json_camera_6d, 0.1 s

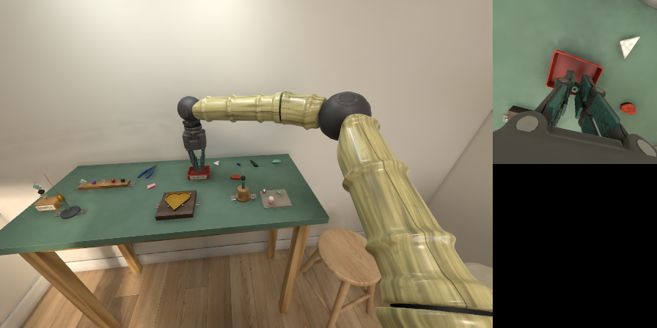R -196 4 775, 0 85 53, 99 -8 13, 13. Camera 468, 0 -85 -53
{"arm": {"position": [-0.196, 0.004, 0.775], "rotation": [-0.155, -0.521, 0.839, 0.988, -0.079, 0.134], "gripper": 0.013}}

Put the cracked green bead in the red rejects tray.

{"arm": {"position": [-0.198, 0.005, 0.777], "rotation": [-0.155, -0.521, 0.839, 0.988, -0.079, 0.134], "gripper": 0.009}}
